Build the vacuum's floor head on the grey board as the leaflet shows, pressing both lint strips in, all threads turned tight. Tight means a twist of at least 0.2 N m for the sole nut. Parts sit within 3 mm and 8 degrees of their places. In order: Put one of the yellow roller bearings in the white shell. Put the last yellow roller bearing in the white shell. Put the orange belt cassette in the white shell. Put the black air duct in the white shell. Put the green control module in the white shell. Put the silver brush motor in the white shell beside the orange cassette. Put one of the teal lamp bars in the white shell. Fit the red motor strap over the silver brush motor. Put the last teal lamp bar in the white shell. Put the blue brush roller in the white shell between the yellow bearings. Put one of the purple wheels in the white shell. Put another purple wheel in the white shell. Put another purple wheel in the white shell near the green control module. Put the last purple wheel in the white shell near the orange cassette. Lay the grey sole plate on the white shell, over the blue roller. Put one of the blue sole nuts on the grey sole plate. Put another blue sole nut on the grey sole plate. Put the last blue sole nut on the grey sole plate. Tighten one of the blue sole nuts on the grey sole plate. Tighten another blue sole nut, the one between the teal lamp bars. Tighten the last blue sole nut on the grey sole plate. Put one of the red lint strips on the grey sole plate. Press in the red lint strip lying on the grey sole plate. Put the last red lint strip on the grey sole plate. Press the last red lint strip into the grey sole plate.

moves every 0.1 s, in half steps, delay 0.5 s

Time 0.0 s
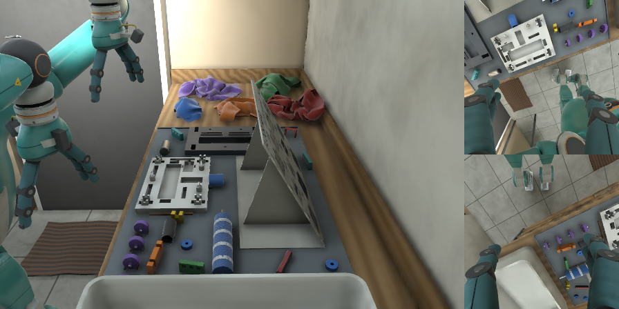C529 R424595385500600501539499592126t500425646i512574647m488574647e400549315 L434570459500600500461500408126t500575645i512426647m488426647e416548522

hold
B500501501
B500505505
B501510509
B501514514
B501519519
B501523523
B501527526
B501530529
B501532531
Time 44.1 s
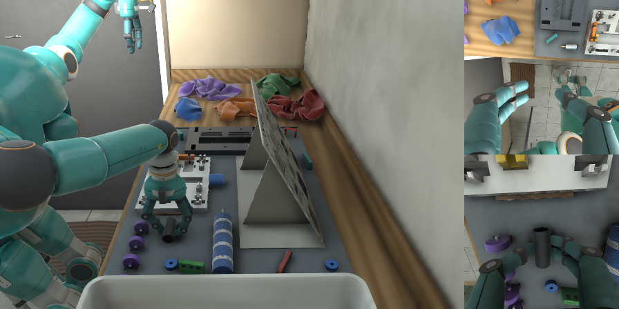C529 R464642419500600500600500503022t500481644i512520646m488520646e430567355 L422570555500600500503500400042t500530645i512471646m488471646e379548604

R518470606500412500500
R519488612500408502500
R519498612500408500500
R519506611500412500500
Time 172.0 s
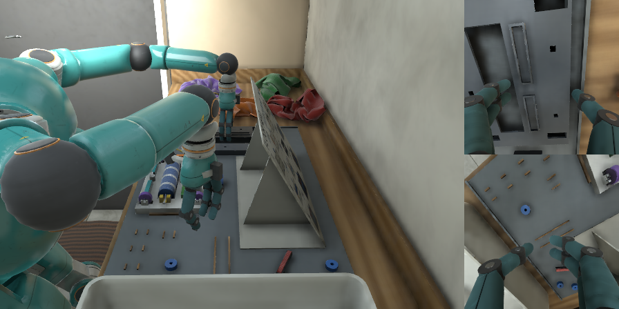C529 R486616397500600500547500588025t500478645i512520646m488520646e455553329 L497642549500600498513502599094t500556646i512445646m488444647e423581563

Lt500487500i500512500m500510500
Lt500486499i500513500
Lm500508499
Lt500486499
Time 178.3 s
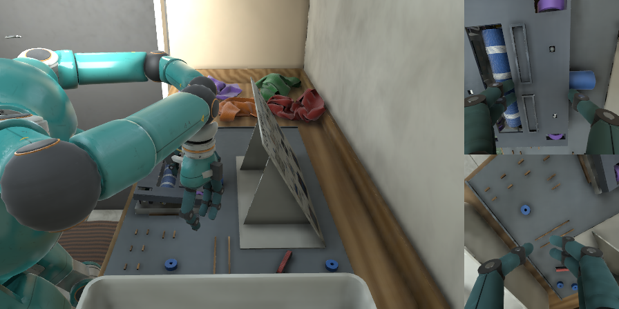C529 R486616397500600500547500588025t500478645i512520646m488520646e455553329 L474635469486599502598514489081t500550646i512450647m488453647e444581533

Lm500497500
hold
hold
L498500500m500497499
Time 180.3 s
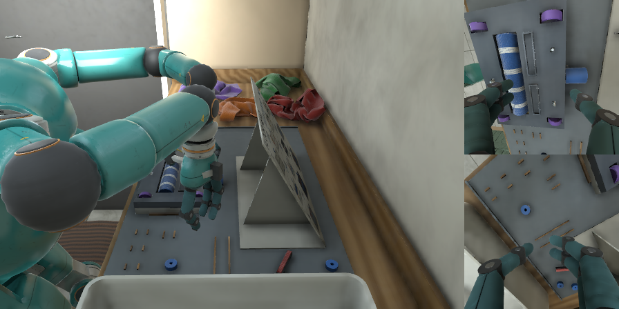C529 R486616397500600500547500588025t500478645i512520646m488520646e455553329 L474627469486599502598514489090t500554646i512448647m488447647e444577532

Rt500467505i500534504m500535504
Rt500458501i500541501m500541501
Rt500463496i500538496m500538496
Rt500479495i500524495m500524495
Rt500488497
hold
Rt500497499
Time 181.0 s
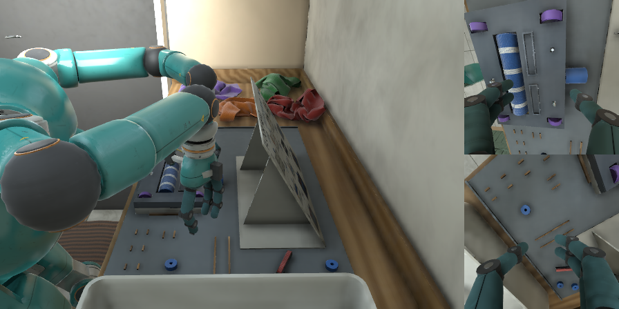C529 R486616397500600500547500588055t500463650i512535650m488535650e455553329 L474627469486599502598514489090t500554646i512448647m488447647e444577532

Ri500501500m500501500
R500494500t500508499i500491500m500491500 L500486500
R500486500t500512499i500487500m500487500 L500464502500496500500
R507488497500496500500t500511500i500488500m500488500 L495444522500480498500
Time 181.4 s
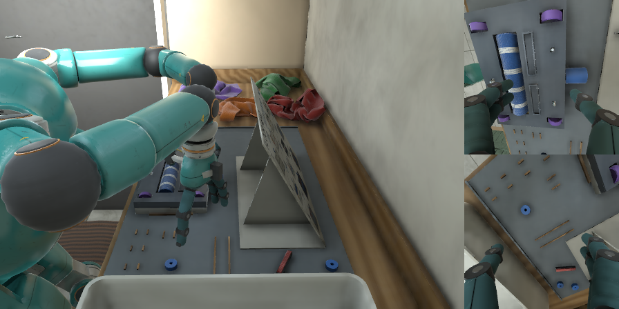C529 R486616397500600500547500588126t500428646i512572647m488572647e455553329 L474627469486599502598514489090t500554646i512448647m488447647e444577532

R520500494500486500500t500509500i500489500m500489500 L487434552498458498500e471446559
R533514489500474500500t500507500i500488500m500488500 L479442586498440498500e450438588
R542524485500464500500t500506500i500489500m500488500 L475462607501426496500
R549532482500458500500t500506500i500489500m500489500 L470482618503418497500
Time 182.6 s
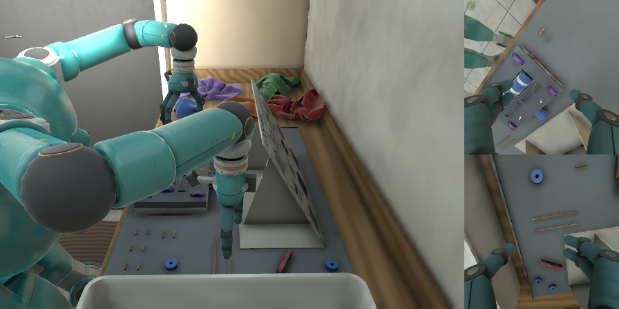C529 R502623392499600500505500600074t500448646i512539642m488539642e459556331 L464611506495600494569508572090t500554646i512448647m488447647e418563565

R567510502500450498500t500508496i500499500m500499500 L481510586506442501500
R568506507500450500500t500496504i500497499m500497499 L484516564504454501500
R568504508498450500500t500494503i500499500m500499500 L491522543502468500500
R567504510498450498500t500500498 L495518523502482500500
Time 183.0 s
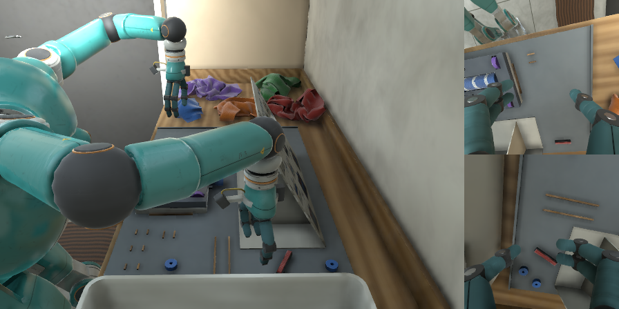C529 R515628389499600500469500595050t500461639i512528631m488528631e465558336 L458611532500600496514504599090t500554646i512448647m488447647e396560577

R563504510500452498500t500504496e536510551 L498508508
R559506509500456500500
R553508509500460498500
R545514508498464498500t500503500
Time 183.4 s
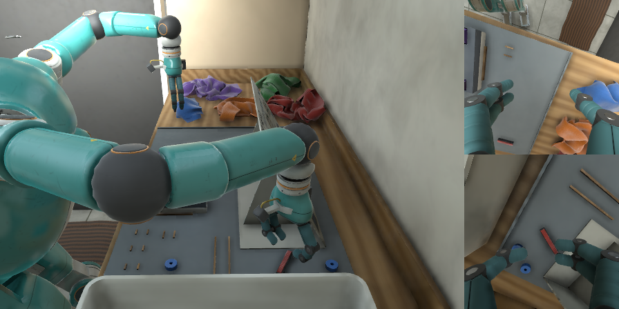C529 R530630390499600500436499577039t500470631i512526631m488526630e473562343 L452614551501600499469501595090t500554646i512448647m488447647e383559580

R538518506498470498500 L500500500
R527522506500476500500t500502500
R516524503500482500500
R508524502500490500500
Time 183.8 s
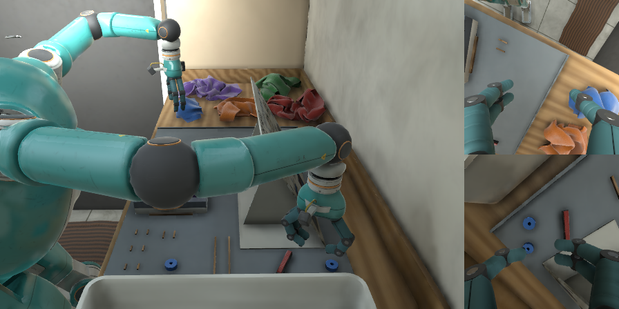C529 R544631392499600500413499550039t500470630i512526630m488526630e480565355 L452616554500600500461500592090t500554646i512448647m488447647e381559580

R504520499500496498500
R502516500
R500512500
R500510500
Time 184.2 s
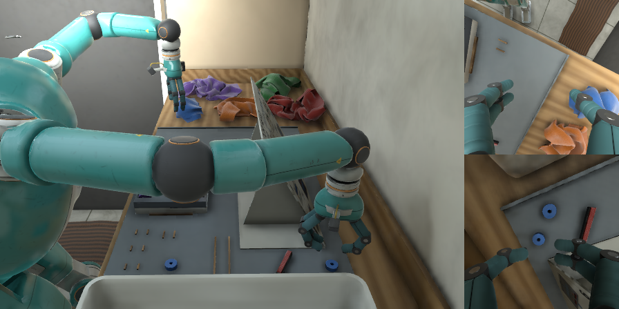C529 R552635394500600500404500528036t500473630i512526631m488526630e484570364 L452616554500600500461500592090t500554646i512448647m488447647e381559580

R500508500
hold
R500502500
hold
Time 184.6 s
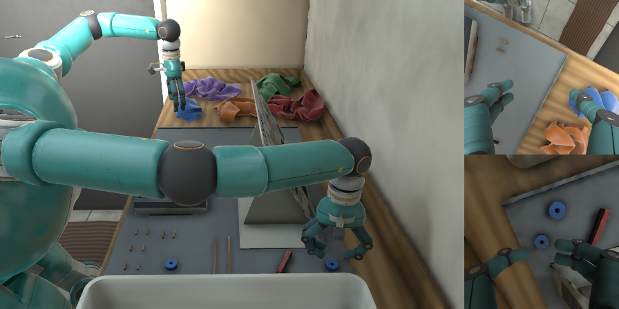C529 R553640394500600500403500523036t500473630i512526631m488526630e485572365 L452616554500600500461500592090t500554646i512448647m488447647e381559580

hold
hold
R501512496
R501524494
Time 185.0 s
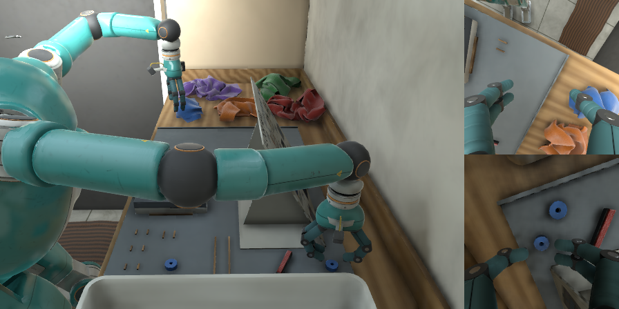C529 R553642394500600500403500523036t500473630i512526631m488526630e485573365 L452616554500600500461500592090t500554646i512448647m488447647e381559580

R501526496
R500520498
R500516500
R500514500
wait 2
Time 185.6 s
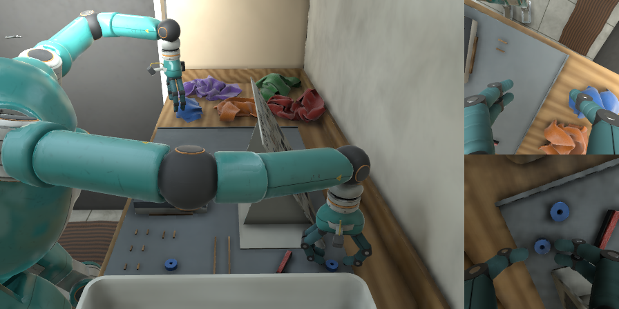C529 R553644394500600500403500524036t500473630i512526631m488526630e485575365 L452616554500600500461500592090t500554646i512448647m488447647e381559580

Rm500501501
Ri500501501
Rt500504500i500496501m500496501
Rt500512500i500488501m500489501
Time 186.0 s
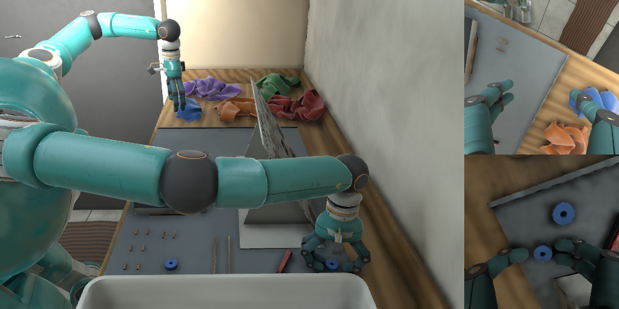C529 R554648394500600500403500524036t500473630i512526630m488526630e485576366 L452616554500600500461500592090t500554646i512448647m488447647e381559580

Ri500488500m500488500
Rt500509500i500488500m500488500
Rt500498500i500499500m500499500
Rt500496499i500499499m500499499
Rt500499497i500498498m500498498
Rt500502497i500497498m500497498
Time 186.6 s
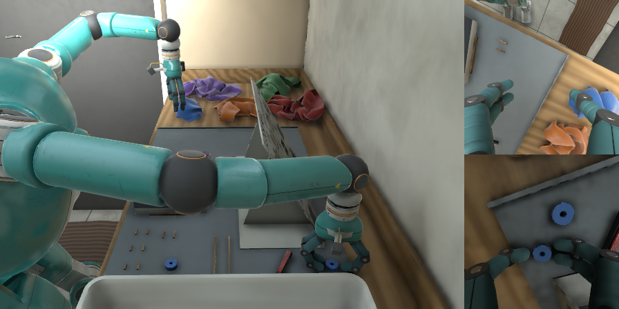C529 R553648394500600501403500523029t500477630i512523631m488523631e485577366 L451616554500600500461500592090t500554646i512448647m488447647e381559580

hold
Rt500504499i500496499m500496499
Rm500496500
hold
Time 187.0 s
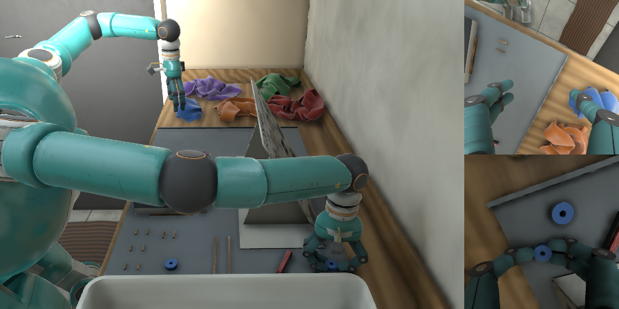C529 R553648394500600501403500523020t500480630i512517631m488518631e485576366 L451616554500600500461500592090t500554646i512448647m488447647e381559580

hold
R497480497t500504499i500496499m500496499
R487460495
R454454486500494500500i500495499m500495499e476458442
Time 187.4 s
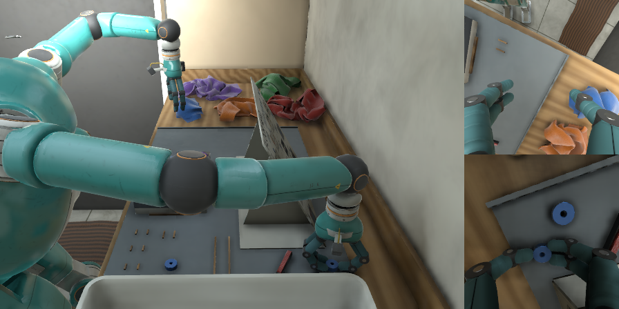C529 R553648394500600501403500523019t500481628i512516629m488517629e485577366 L452616554500600500461500592090t500554646i512448647m488447647e381559580

R417464476500490502500e455452413
R395476467500484502500e440458401
R384488467502480500500e427464400
R378496478502478502500e429468419
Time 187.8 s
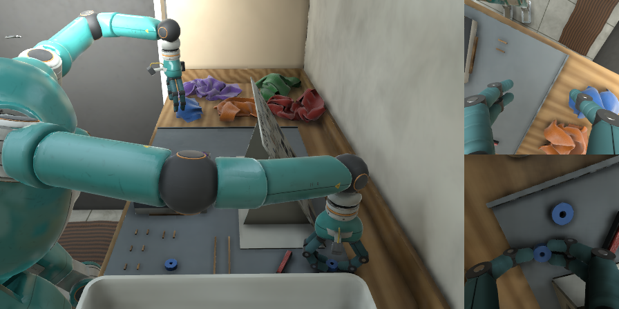C529 R553647393500600500403500523018t500481628i512516630m488516630e485576365 L452616554500600500461500592090t500554646i512448647m488447647e381559580

R376496498502476502500
R386496535502476502500
R403494571500476502500
R426494599500476502500
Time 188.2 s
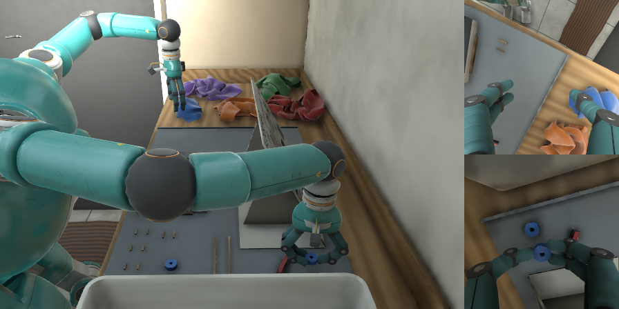C529 R538638388501600500401501516018t500481629i512515631m488516631e476567348 L452616554500600500461500592090t500554646i512448647m488447647e381559580

R449492614500476502500
R462492621502476502500e561508566
R468492622502476502500e563510579
R470492622500476500500e562512591
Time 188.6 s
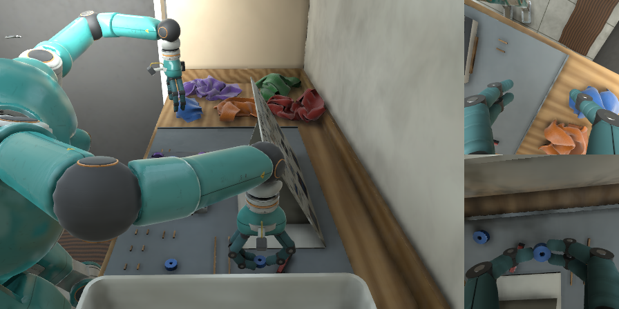C529 R512637388501600500400501499018t500481629i512515631m488516631e463561333 L451616554500600500461500592090t500554646i512448647m488447647e381559580

R470494622500476500500e557510598
R471492625502476500500e550510609
R471492625502478500500e541508611
R470494622500478500500e533508613
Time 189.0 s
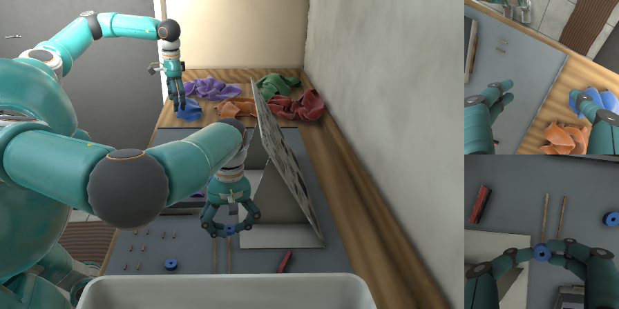C529 R498636411501600500402501480018t500481629i512515631m488516631e472562343 L452616554500600500461500592090t500554646i512448647m488447647e381559580

R470490622500476500500e523508622
R470492618500476500500e512502615
R471494615502478500500
R474494601502480500500
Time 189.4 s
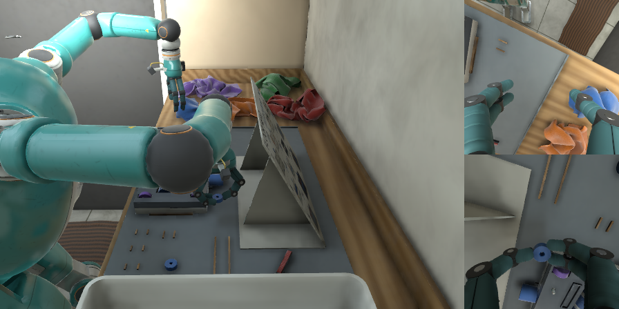C529 R491634438500600500407500463018t500481629i512515631m488516631e484564364 L452616554500600500461500592090t500554646i512448647m488447647e381559580

R479494586502484498500
R487500561502490498500
R490508535500494500500t500504499m500495497
R497512516500496500500
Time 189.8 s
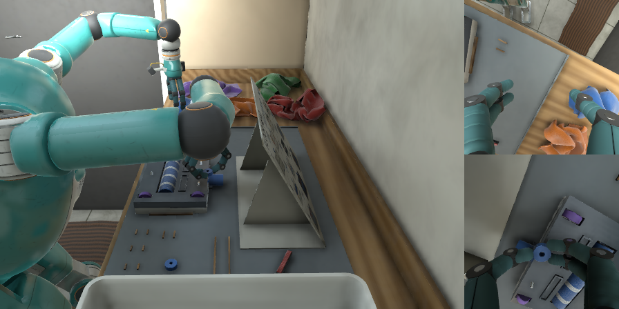C529 R484632465500600499415500447018t500481629i512515631m488516631e489566391 L452616554500600500461500592090t500554646i512448647m488447647e381559580

R499512506
R500510500
R500508500
hold
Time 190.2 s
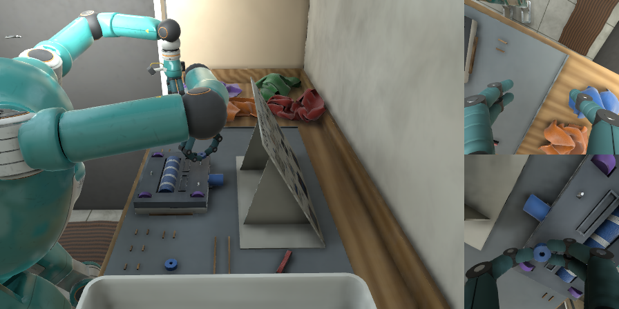C529 R478631483500600500422500437018t500481629i512515631m488516631e487567409 L452616554500600500461500592090t500554646i512448647m488447647e381559580

R500502500
R500502498
hold
hold
